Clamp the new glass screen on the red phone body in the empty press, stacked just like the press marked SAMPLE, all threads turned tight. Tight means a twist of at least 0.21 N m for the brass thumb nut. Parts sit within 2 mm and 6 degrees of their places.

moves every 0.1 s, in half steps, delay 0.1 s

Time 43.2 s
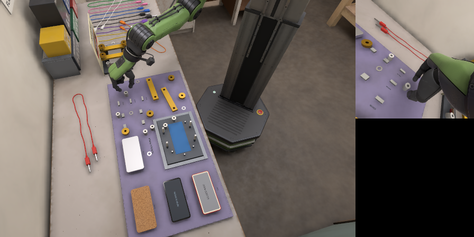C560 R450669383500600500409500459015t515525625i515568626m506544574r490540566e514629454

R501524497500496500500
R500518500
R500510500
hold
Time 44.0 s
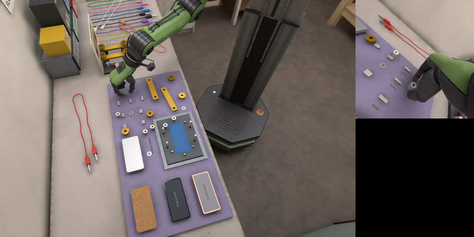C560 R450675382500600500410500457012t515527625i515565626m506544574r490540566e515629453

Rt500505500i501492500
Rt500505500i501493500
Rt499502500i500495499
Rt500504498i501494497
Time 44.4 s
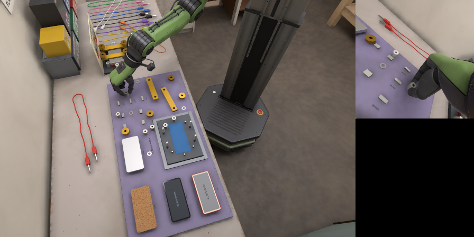C560 R450675382500600500410500457004t515532625i516559627m506544574r490540566e515629453

Rt500506498i501493497m500500497r500500497
Rt501509498i501492498
Rm500500497r500500497
Rt500507498m500500497r500500497
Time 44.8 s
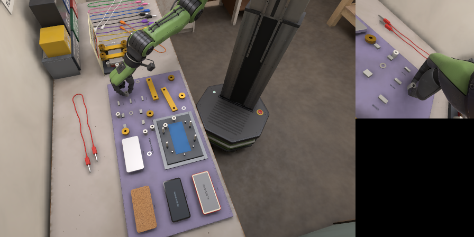C560 R450675382500600500410500457003t515532625i516558626m506544571r490540563e515629453

hold
Rm500500497r500501497
R500498500
R500492500
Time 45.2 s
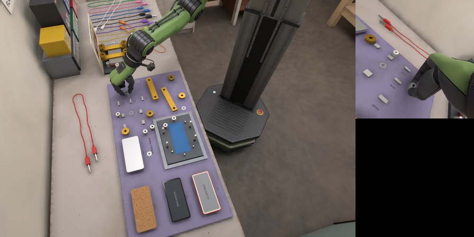C560 R450675382500600500410500457004t515532624i516558626m506544568r490541560e515629453

R503484498
R516478491500496500500
R534476482500490500500
R555476467500480500500
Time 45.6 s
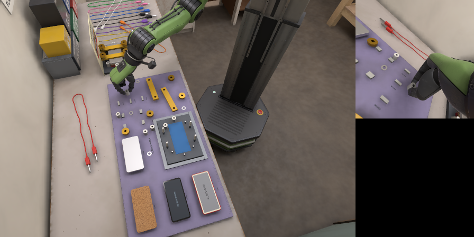C560 R452671381500600500410500456004t515532624i516558626m506544568r490541559e515629453

R573476458500474500500
R584478452500468500500
R589482449500466500500
R592486447500466500500
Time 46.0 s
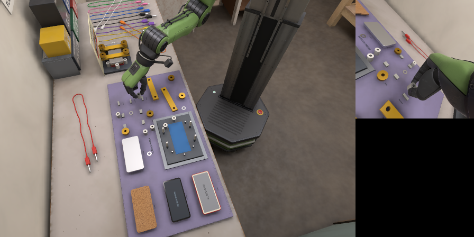C560 R467666372499600500421500439004t515532624i516558626m506544568r490541559e522632450

R593488444499466498500
R593490444500464500500
R592490447500464500500
R592492447502464499500
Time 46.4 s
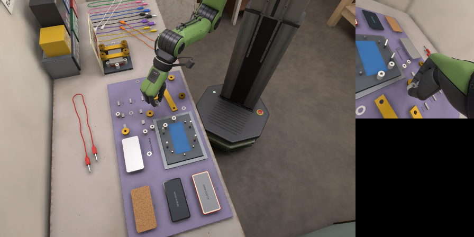C560 R486664361499600500439500421004t515532624i516558626m506544568r490541559e532635444

R592494447501466497500
R586500449499468498500
R578508454499470498500
R558518468500478500500
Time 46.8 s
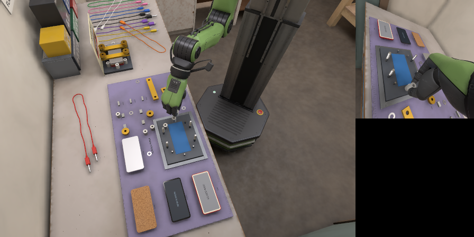C560 R503663351500600500459500409004t515532624i516558626m506544568r490541559e543635436

R535524481500488500500
R516518491
hold
R502500499500500500500
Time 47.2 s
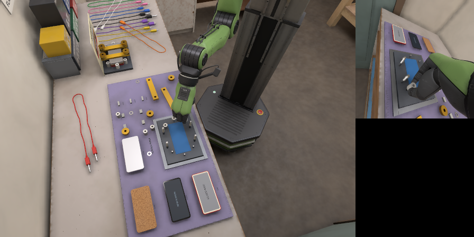C560 R509667347500600500467500406004t515532624i516558626m506544568r490541559e548634434

Rt501507498m500500499
hold
hold
R500502500
R498506501
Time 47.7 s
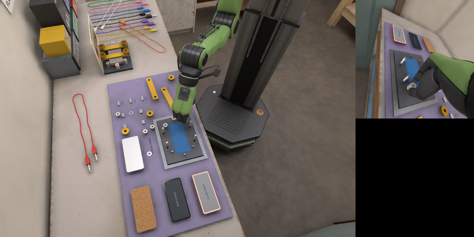C560 R510667347500600500467500406004t515532624i516558626m507544567r490541559e549634433

R498506501
R500506500
R500506500
R500506500
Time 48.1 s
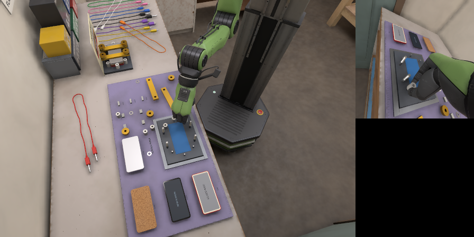C560 R510668347500600500467500406004t515532624i516558626m507544567r490541559e548634434

R500504500
R500504500
R500508500
R500510500
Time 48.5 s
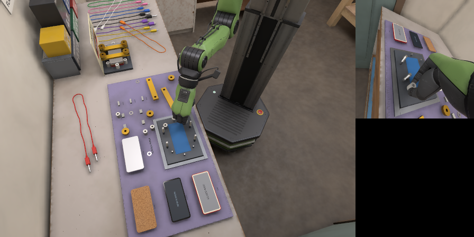C560 R509669347500600500467500406004t515532624i516558626m507544567r490541559e549635434

R500510500
R500510500
hold
R501502502
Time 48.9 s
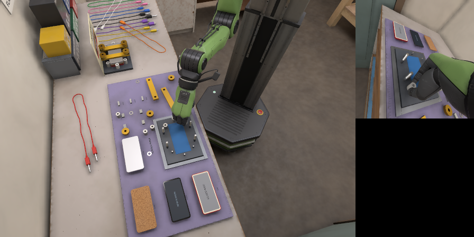C560 R509672347500600500467500406004t515532624i516558626m507544567r490541559e549635434

hold
hold
Rt501505499i501494498
Rt500502500i500498500
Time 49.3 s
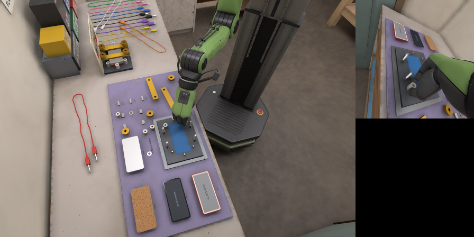C560 R510672347500600500467500406004t515532624i516558626m507544567r490541559e549635434

Rt500499500i500501500
Rt500498500i500502500
Rt500497499i500503499
Rt500496500i499504500
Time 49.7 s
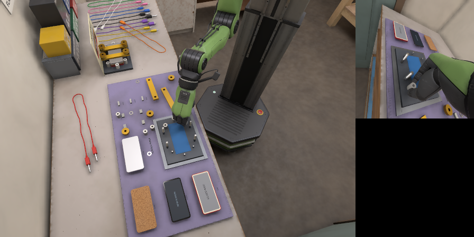C560 R510672347500600500467500406006t515530625i516560626m507544567r490541559e549635434

Rt500495500i499508499m500500502r500499503
Rt500499500i499506499m500501504r500499505
Ri500503499r500499505
Rm500500502r500500504
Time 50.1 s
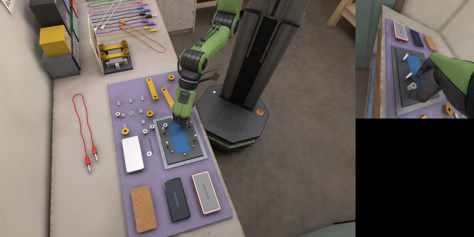C560 R510672347500600500467500406014t515527624i515566625m507545569r490540563e549635434

Rm500500502
hold
Rm500500502
hold
Rm499500502
Rm499500501
R500494500m500499501
R499486498m500499501
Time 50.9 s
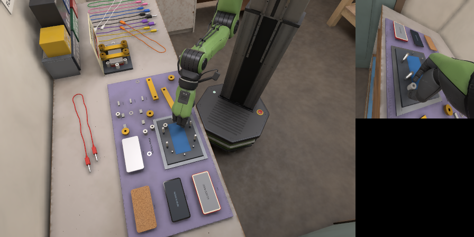C560 R510672347500600500467500406013t515528624i515566625m506544573r490541566e549635434

R492474498
R481466496501500504500t500498500i500501500
R458460495503500508500
R439458493505500511500
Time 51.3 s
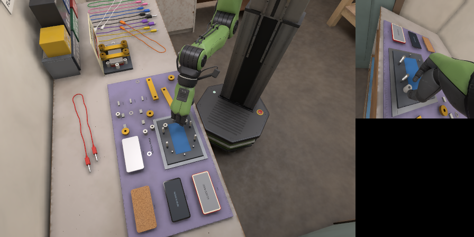C560 R508667347499600500467500406012t515527624i515566625m506543574r490541566e547634433

R422470493505500514500
R414488491504500517500
R414512491506500515500
R422526493506498515500
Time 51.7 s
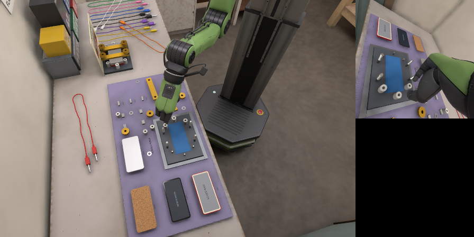C560 R493661345489599504467500406014t515526624i515567625m506543574r490541566e537630429

R438532494503498512500
R456528496501498509500
R477516499501500504500
R491506501
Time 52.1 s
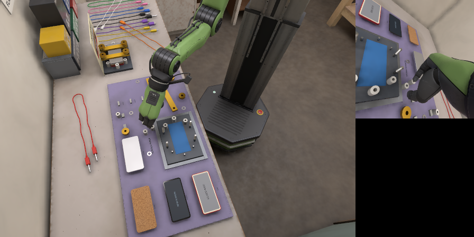C560 R479667344481598507468500405014t515526624i515567625m506543574r490541566e530626427

hold
hold
R505508497500498500500
R509518492500496500500
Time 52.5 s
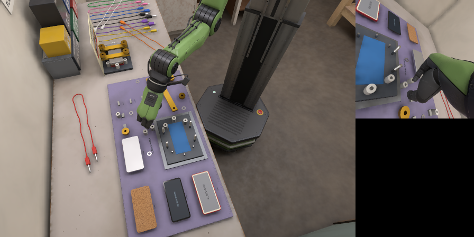C560 R478668344481598507468500405014t515526624i515567625m506543574r490541566e529626427

R510526490500496500500
R505528494
R503524498
R502518499
